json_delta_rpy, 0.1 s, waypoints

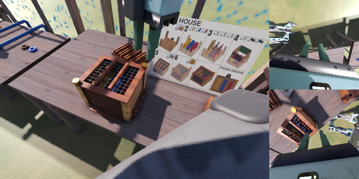R 405 -181 311, 0 3 -100, -99 -14 0, 36. L 469 384 315, 0 -1 -100, 97 22 0, 30. Base. Head -29 52. Camera 189 -36 479, 55 -30 -78, -48 -88 0

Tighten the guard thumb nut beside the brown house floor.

{"done": true}
